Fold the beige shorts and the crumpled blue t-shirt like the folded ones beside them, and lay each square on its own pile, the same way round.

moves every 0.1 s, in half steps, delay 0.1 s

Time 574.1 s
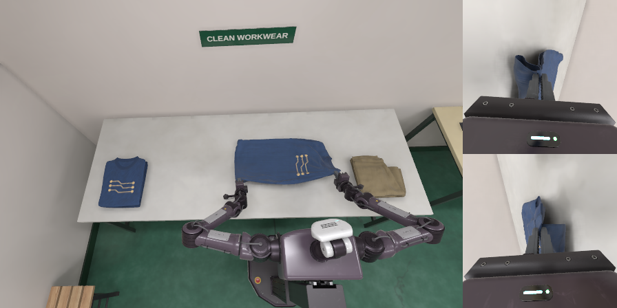C564 R646863390494558581503581442003e700782289 L494863380496558581496419558004e441780286

R501524459503500500500 L500524457
R500522460 L501522459
R501526456 L500524457502500501500
R501524456503500500500 L500524457e503520497
R500522457 L500522457503500500500e502522494
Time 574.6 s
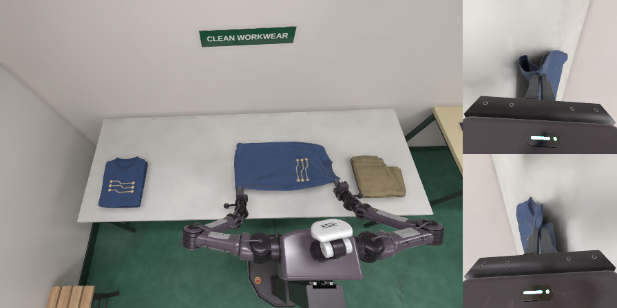C564 R646870378495557582503582443003e700783287 L494870369495557582497418557004e441783285

R500522457 L501522456
R500522457 L501520459
R500520460502500501500 L500520460502500501500
R500518460 L501520462
R500516463503500500500 L500516463503500500500
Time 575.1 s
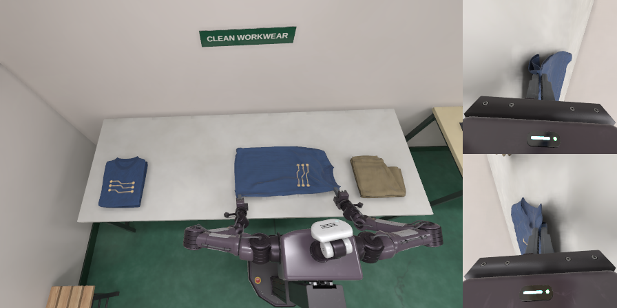C564 R646877367495556583503583444003e700786286 L494877358495556583497417556004e442788285

R499514467 L499514467e503516497
R501512472 L499514470e502516491
R501510474 L501510474e501512493
R500510476 L501508477e503512497
R500508482e499510492 L501508480
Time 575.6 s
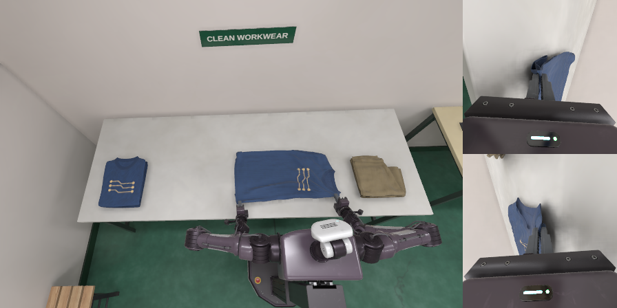C564 R646881359495555583503583445003e700788286 L494881350495555584497416555004e443792284

R500506484 L500506482
R502504486 L500504484
R501502490503500500500 L501504490
hold
hold
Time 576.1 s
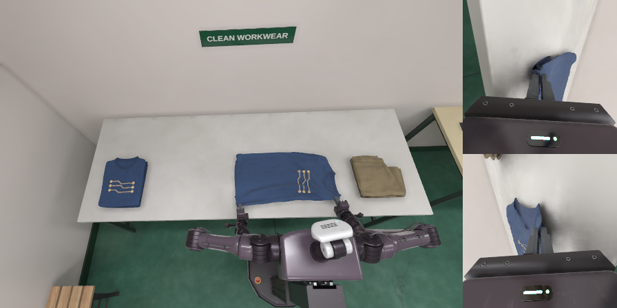C564 R646883355495554584503584446003e700790285 L494883345495555584497416555004e443794284

L498498499
hold
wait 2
R498498499 L500498500
hold
hold
